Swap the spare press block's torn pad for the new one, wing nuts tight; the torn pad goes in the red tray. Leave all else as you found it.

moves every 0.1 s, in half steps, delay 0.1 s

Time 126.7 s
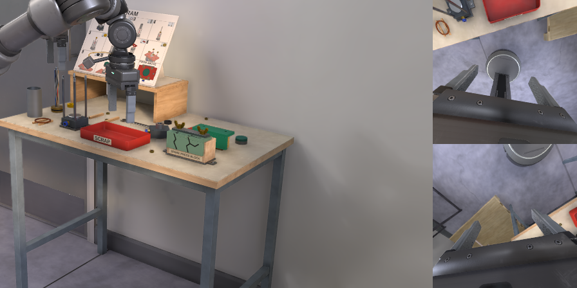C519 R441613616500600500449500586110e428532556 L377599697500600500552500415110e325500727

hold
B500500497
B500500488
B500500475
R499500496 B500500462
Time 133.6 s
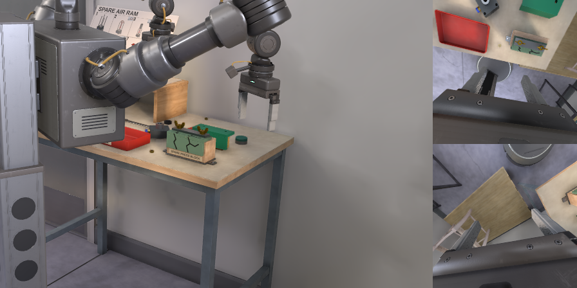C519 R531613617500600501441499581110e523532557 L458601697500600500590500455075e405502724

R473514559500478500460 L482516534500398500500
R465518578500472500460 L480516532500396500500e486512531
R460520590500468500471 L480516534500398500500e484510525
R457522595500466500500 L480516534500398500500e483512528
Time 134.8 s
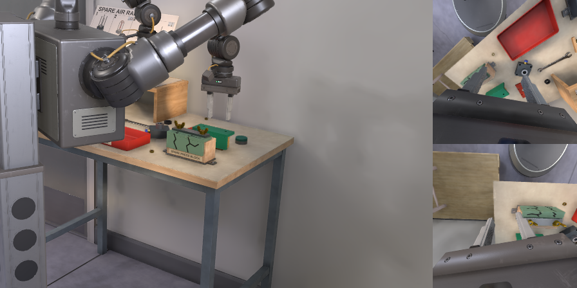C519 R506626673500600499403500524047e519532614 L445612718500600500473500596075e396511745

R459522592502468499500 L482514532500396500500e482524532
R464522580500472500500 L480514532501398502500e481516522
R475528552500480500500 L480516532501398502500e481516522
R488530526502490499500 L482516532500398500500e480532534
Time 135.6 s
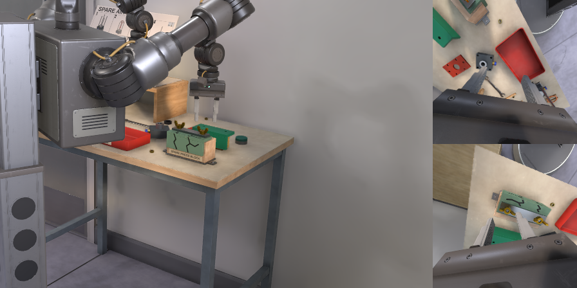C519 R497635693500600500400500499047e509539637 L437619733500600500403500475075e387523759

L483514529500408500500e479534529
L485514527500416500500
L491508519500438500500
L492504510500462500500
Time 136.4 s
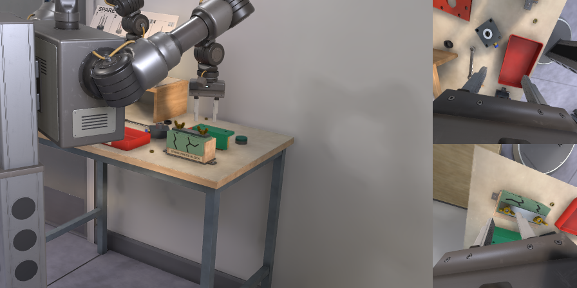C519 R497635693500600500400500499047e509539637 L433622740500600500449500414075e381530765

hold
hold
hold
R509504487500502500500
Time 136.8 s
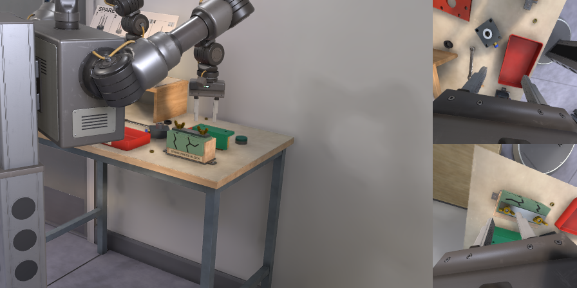C519 R497635693500600500400500499047e509539637 L433622740500600500449500414075e381530765

R516508477500504500500
R522516467500504500500
R523522465500504500500
R516528475e517510485
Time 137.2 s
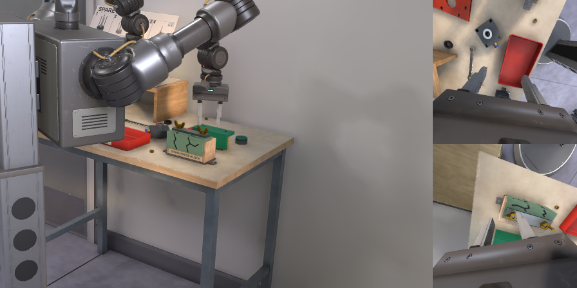C519 R501637688500600500400500501047e513540634 L433622740500600500449500414075e381530765

R509528494
R518516512
R530504527
R524500541
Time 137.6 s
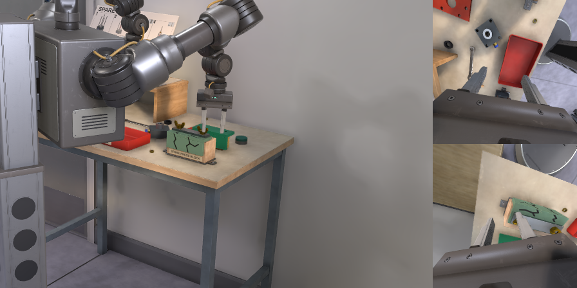C519 R504642687500600499400500502047e515543633 L433622740500600500449500414075e381530765

R506500552
R482500548
R460500529
R456498498
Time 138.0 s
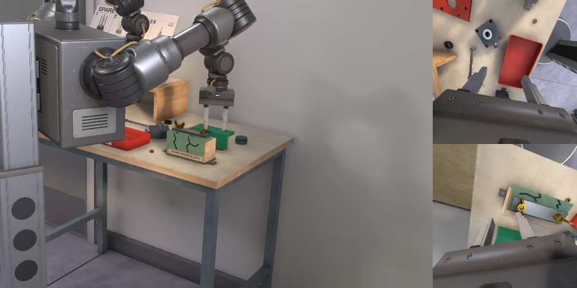C519 R504642696500600499400500502046e511545640 L433622740500600500449500414075e381530765

R461498471
R482498451e519486470
R504498445e524484460
R528500459
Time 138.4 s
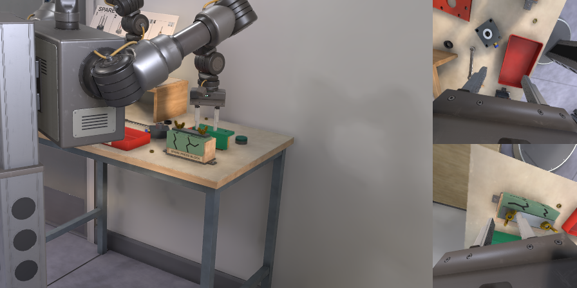C519 R498641691501600500400501502047e511544638 L433622740500600500449500414075e381530765

R543500482
R541500512
R531500539
R508500552
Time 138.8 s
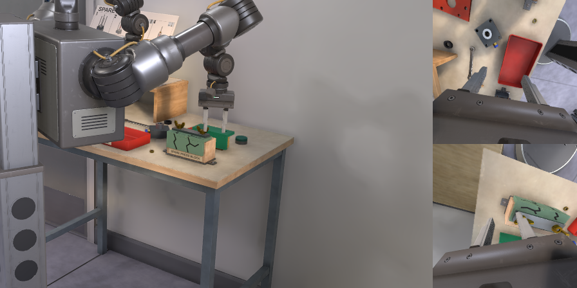C519 R506641689500600500400500502047e515543633 L433622740500600500449500414075e381530765

R486498554
R465500530
R457500501
R462498473e505488488
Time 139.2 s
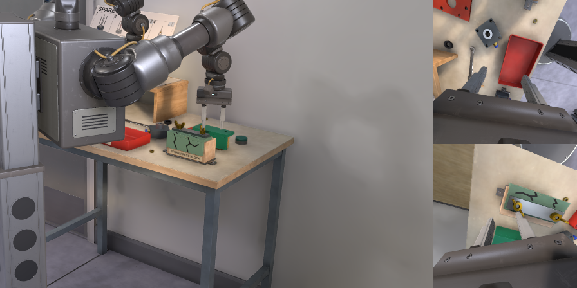C519 R502641697500600499400500502046e510545640 L433622740500600500449500414075e381530765

R475498455e517484471
R500498448e525488462
R525500454e527494462
R542500478 L501498498
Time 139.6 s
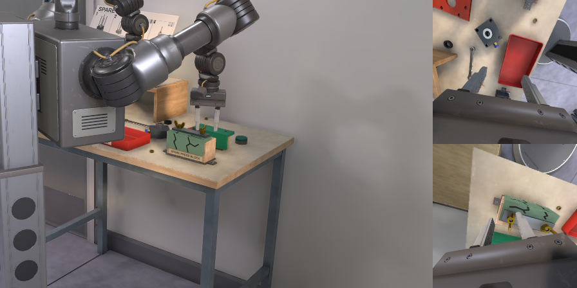C519 R499641689501600500400501502047e513543636 L433622740500600500449500414075e381530765

R545500506
R533500537
R512500553
R487500551
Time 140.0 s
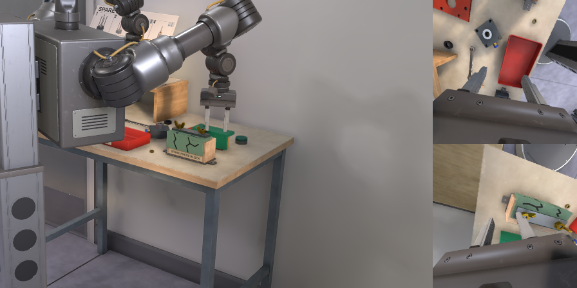C519 R506641691500600499400500502047e514544635 L433622739500600500449500414075e381530765

R466500536
R458498505
R459498478e502488491
R474498457
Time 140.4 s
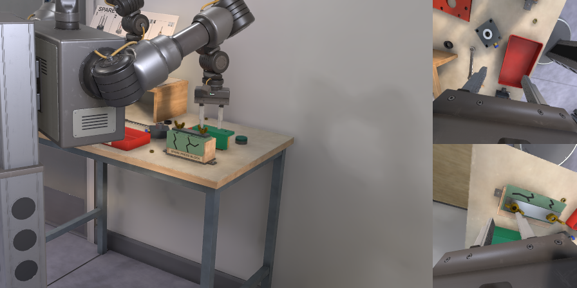C519 R500641696501600499400501502046e510545640 L433622740500600500449500414075e381530765

R496498447
R520500453
R540500472
R543500505
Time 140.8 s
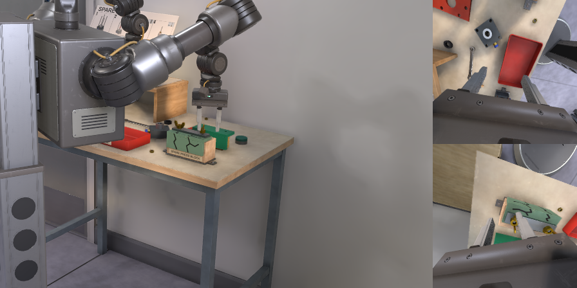C519 R501641687500600500400500502047e514543634 L433622740500600500449500414075e381530765

R538500533
R514500552
R489500553
R469498538e472500533
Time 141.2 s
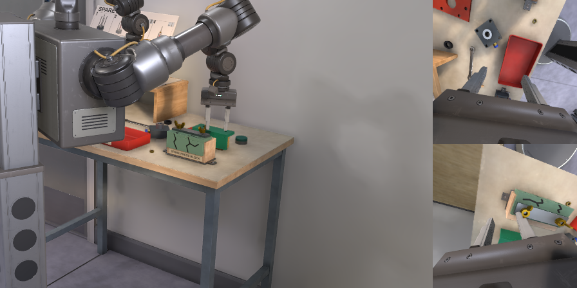C519 R506641694500600499400500502047e513545636 L433622740500600500449500414075e381530765

R458498512e481492515
R460498482
R467498461
R481498468
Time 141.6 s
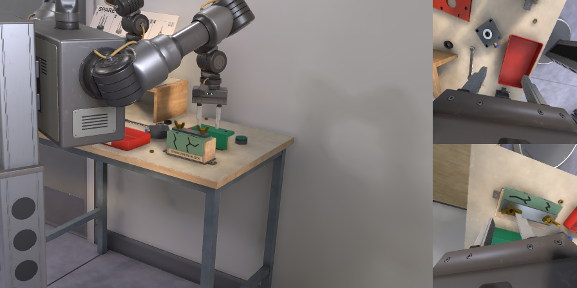C519 R499641694501600500400501502047e510544640 L433622740500600500449500414075e381530765

R493500483
hold
hold
R513500480
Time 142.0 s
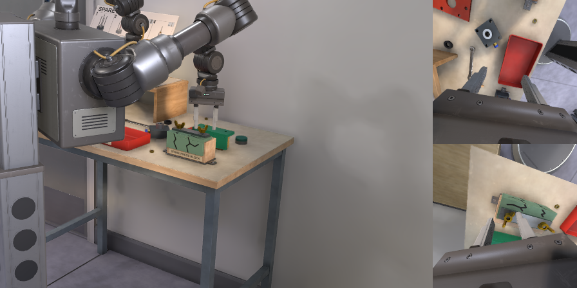C519 R497641691500600500400500502047e512543637 L433622740500600500449500414075e381530765

R522500465
R508500483
R485500512
R474510528
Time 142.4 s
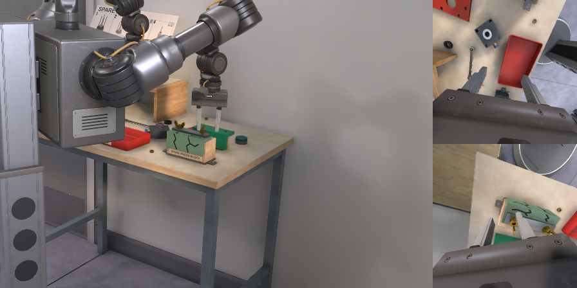C519 R499641688500600500400500502047e514543634 L433622739500600500449500414075e381530765

R478518525
R489514511
hold
R501500498
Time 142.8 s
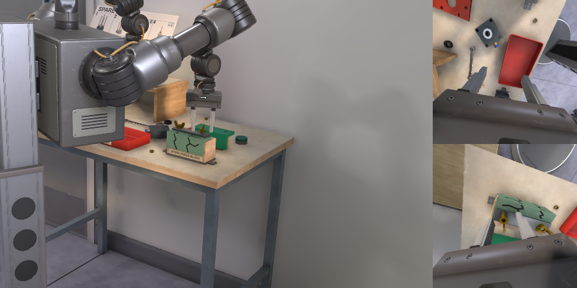C519 R495643692500600499400500502047e511546639 L433622740500600500449500414075e381530765

R500500500500500500460
R501500502500500500460
R500500500500500500460
R499500498500502500466
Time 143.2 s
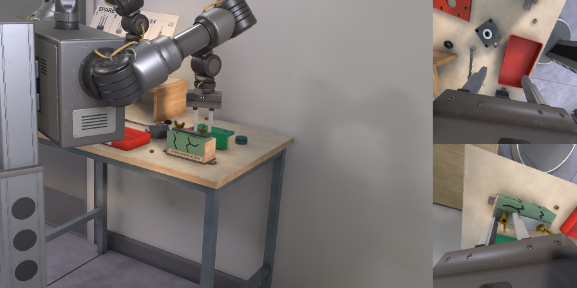C519 R495643692500600500400500502027e511546639 L433622740500600500449500414075e381530765

hold
R499498498500500500500
R499498498500492500500e496492499
R499498498500454500500e490484501
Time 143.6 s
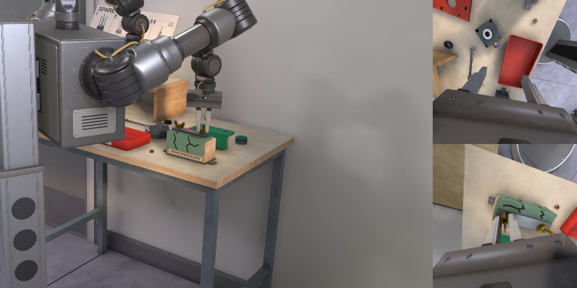C519 R495643692500600500400500502017e511546639 L433622740500600500449500414075e381530765

R499498498500414500500
R499498498500396500500
R499498498498390501500e481474505
R500496500498392501500
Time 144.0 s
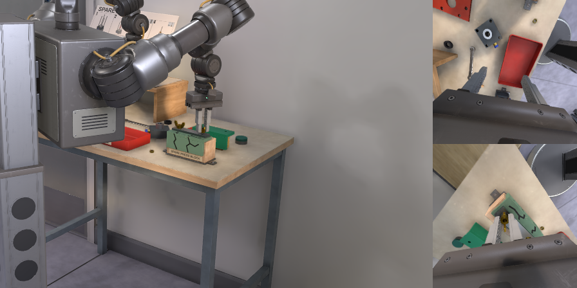C519 R495643692500600500418500442017e509543639 L433622740500600500449500414075e381530765

R500496500500392500500
R502496499500390500500
R502496499500398500500
R500496500500438500500e496494499
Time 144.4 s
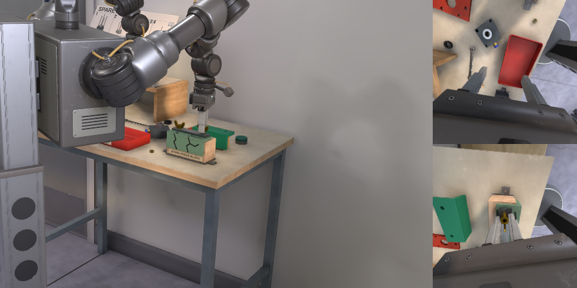C519 R495643692500600500485500401017e506538640 L433622740500600500449500414075e381530765

R500498500500478500500
hold
hold
R499484498
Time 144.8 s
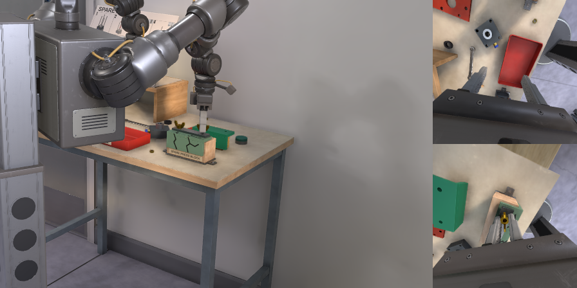C519 R495643692500600500504500400017e505537640 L433622740500600500449500414075e381530765

R496470495500494500500
R486472479500476500500
R475484463500456500500
R466492453500444500500
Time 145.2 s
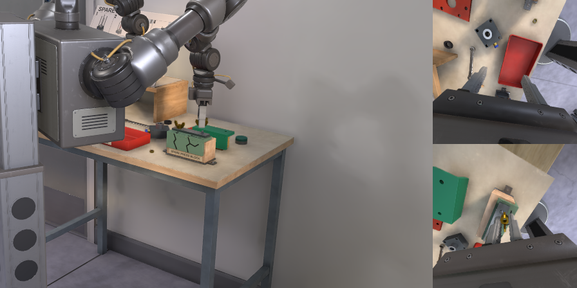C519 R493638689500600500516500401017e504533638 L433622740500600500449500414075e381530765

R465498447500438500500
R464510445500438500500
R466526451498442501500e497494497
R476556467498460501500e505522517
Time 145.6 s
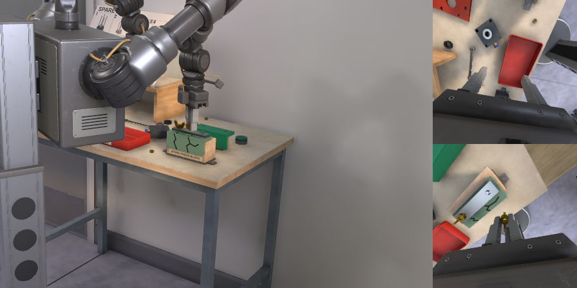C519 R486639678500600500558500419017e504529633 L433622740500600500449500414075e381530765

R489584484500480500500e525566531
R496598495e536590534
R501592498500498500500e529588531
R501570498e522572521
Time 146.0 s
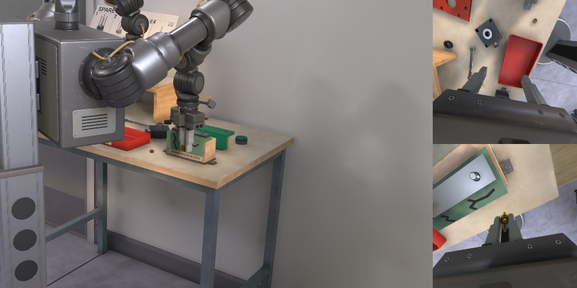C519 R483657675500600500570500428017e508540639 L433622740500600500449500414075e381530765

R498550499e521560509
R498532501e516542504
R500520500500500500521e505524505
R502510499e502508501
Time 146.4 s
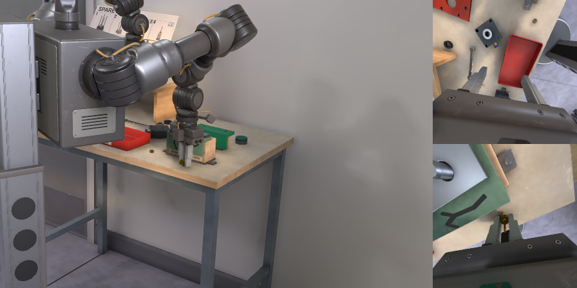C519 R483667674500600500570500428017e513553642 L433622740500600500449500414075e381530765

R500504500
hold
hold
hold
hold
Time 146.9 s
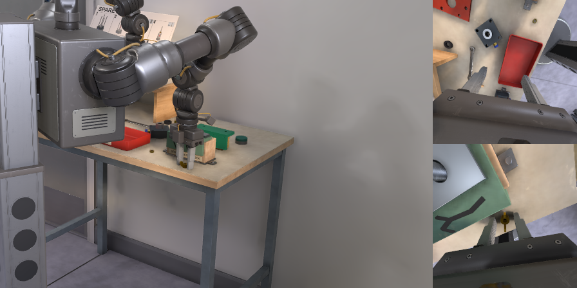C519 R483668674500600500570499428038e513555642 L433622740500600500449500414075e381530765

hold
R500482500
R500460500
R500434500
R500414500
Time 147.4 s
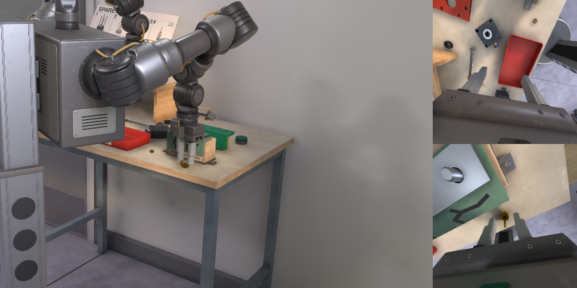C519 R483662674500600500570499428038e513551641 L433622740500600500449500414075e381530765

R500402500e486420462
R497398503500498500509e478418465
R488414526500484500500e469436486
R481442551500470500500e461464515
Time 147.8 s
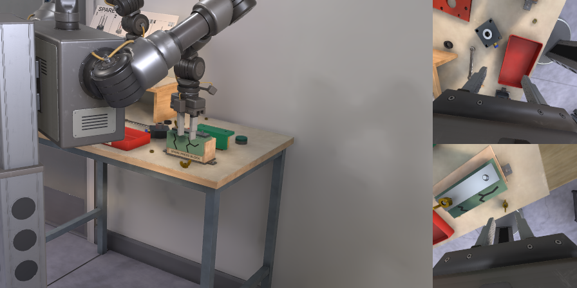C519 R483641675500600500571500430047e509535634 L433622740500600500449500414075e381530765

R474474571498460501500e451488540
R468494581498454501500
R467502584500450500500
R468502581500450500500
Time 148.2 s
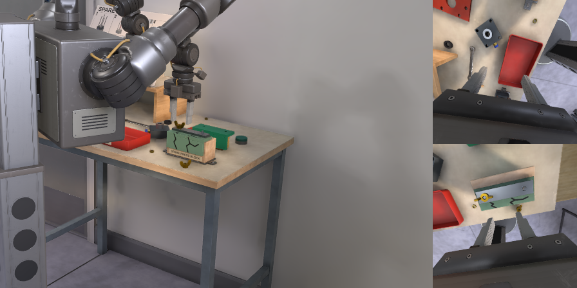C519 R477636691500600499590499455047e499531641 L433622740500600500449500414075e381530765

R471502574501454502500
R473502569502458501500
R479502553502468499500e468522534
R487502535500480500500e482520524
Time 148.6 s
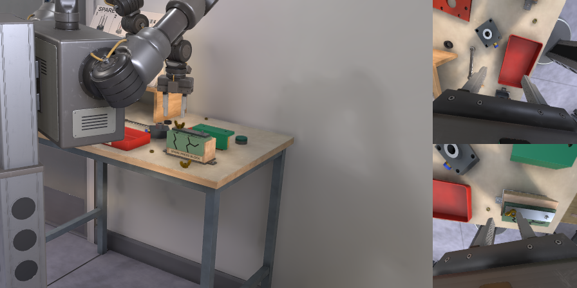C519 R471636707500600500599500487047e488534652 L433622740500600500449500414075e381530765

R494500516500490500500
R499500502
hold
hold
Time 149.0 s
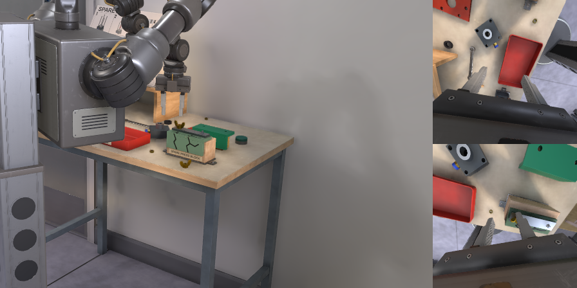C519 R469636710500600499600500494047e485537655 L433622740500600500449500414075e381530765

R500510500
R500522500e512520505
R500526500e516528506
R498524499e514524505
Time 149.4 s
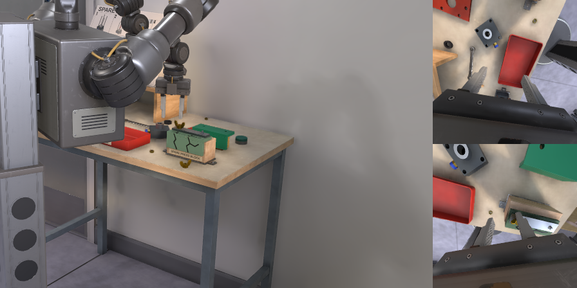C519 R469639710500600499600500494047e486539656 L433622740500600500449500414075e381530765

R482514486
R468504475
R474498459
R492498446
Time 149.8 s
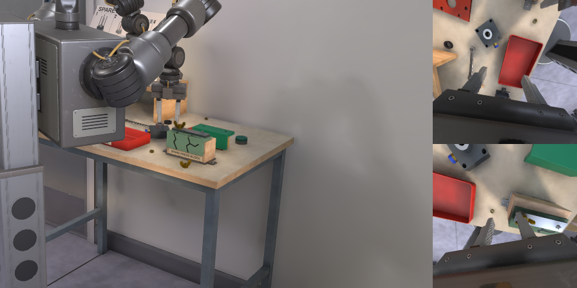C519 R465642707500600500600500494047e487542656 L433622740500600500449500414075e381530765

R518498452
R537500469
R544500501
R542500524
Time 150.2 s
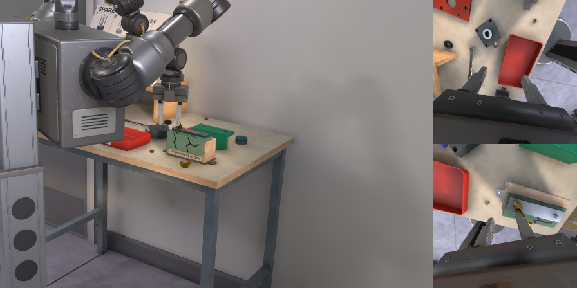C519 R469642699500600500600500495046e494540651 L433622740500600500449500414075e381530765

R523500546
R498500554
R472500543
R457500518
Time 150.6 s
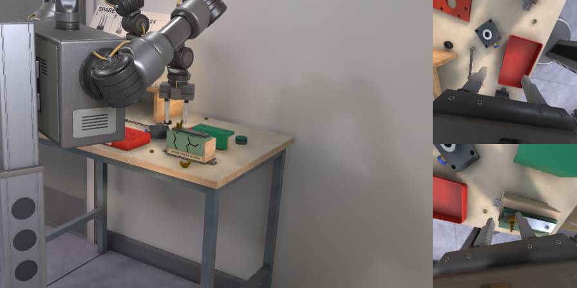C519 R472642708500600499600500494047e491542654 L433622740500600500449500414075e381530765

R457498487
R467498461
R490498449
R513498449
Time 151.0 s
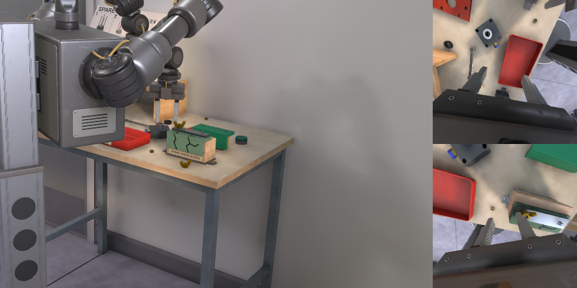C519 R465642704501600500600499494047e489541656 L433622740500600500449500414075e381530765

R535500468
R544500494
R539500522
R527500545
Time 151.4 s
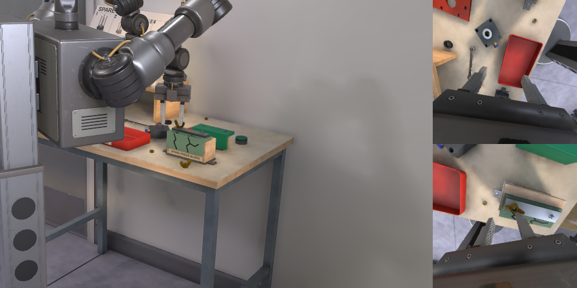C519 R471641700500600500600500494046e495540651 L433622740500600500449500414075e381530765

R500500554
R476500548
R460500521e468498519
R456498491
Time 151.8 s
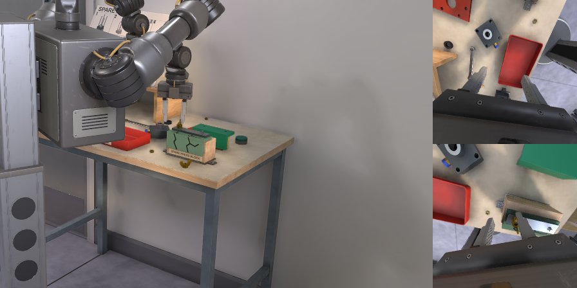C519 R470641709500600499600500494047e490543656 L433622740500600500449500414075e381530765

R465498464
R486498448
R512498451
R534500464
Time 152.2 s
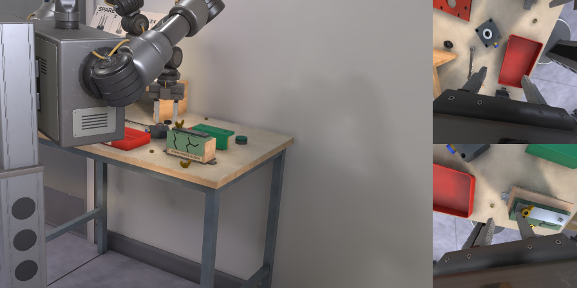C519 R465641702500600500600500494047e490540654 L433622740500600500449500414075e381530765

R543500492
R544500517
R528500540
R504500553
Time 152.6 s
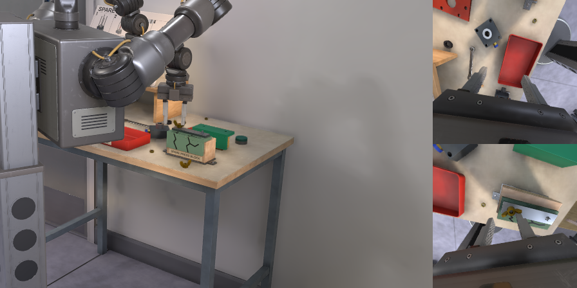C519 R473641701500600499600500494047e495540651 L433622740500600500449500414075e381530765

R478500548
R460500528
R457498495
R464498466
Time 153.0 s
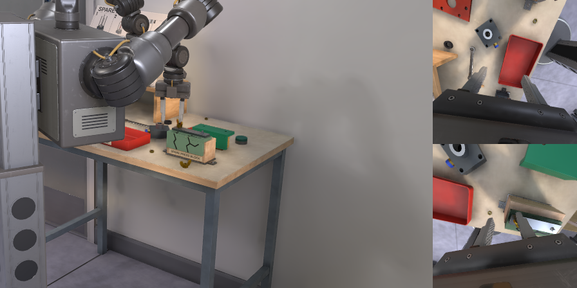C519 R468641709500600499600500494047e488543656 L433622740500600500449500414075e381530765

R484498450
R509498448
R529500463e530488473
R542500486
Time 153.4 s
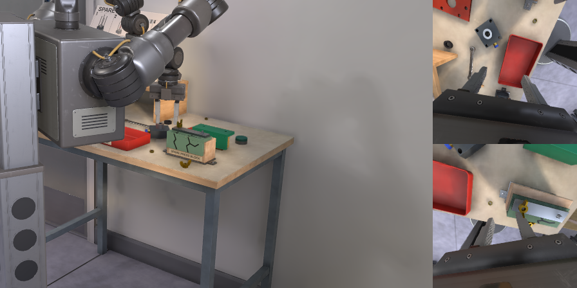C519 R466641700500600500600500494046e492540653 L433622740500600500449500414075e381530765

R542500516
R533500539
R510500551
R485500552
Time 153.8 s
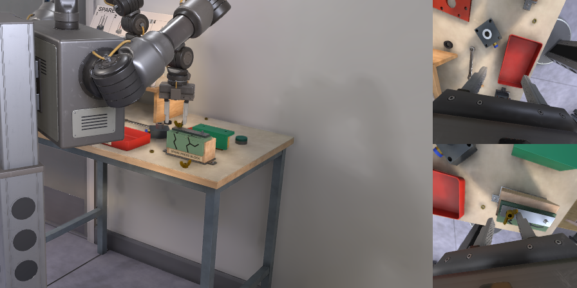C519 R473641704500600499600500494047e494541652 L433622739500600500449500414075e381530765

R482500532
R491498513
hold
hold
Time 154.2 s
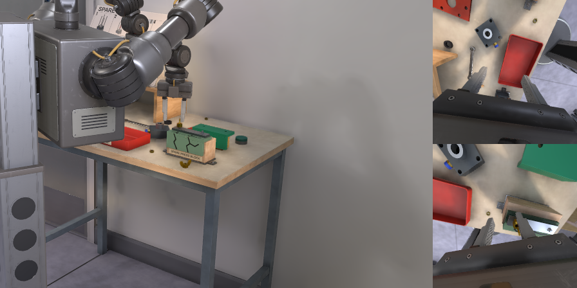C519 R471641710500600499600500494047e489543656 L433622740500600500449500414075e381530765

R512500484
R523502471
R527510470
R521518478
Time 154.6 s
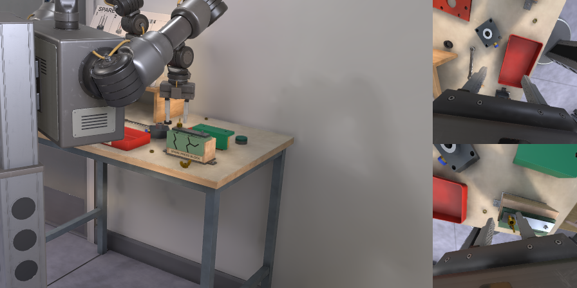C519 R474641706500600500600500494047e492542654 L433622740500600500449500414075e381530765

R509514487
hold
hold
R500498500500500500460
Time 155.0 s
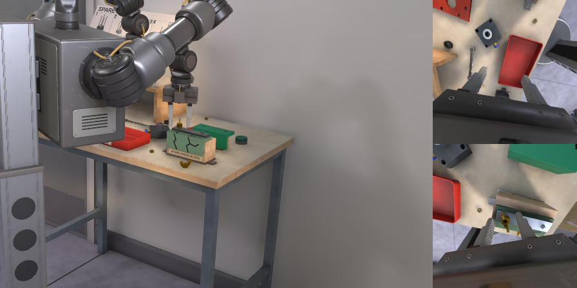C519 R476643704500600500600500494047e495543652 L433622740500600500449500414075e381530765

R502500499500500500460
R502500499500500500460
R500500500500500500460
R498500501500500500471
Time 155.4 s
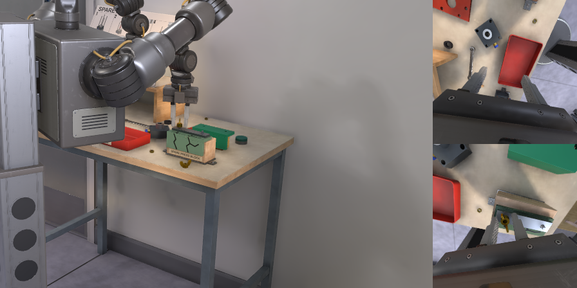C519 R476643704500600500600500494022e495543652 L433622740500600500449500414075e381530765

hold
R498500501500492500500
R498498501500454500500
R498498501500414500500
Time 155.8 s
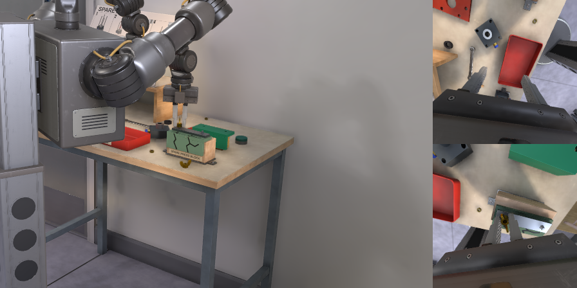C519 R476643704500600499600500500017e495543652 L433622740500600500449500414075e381530765

R500498500500394500500e491488498
R500498500500392500500e503500497
R500498500500392500500
R500496500499390502500e500498500
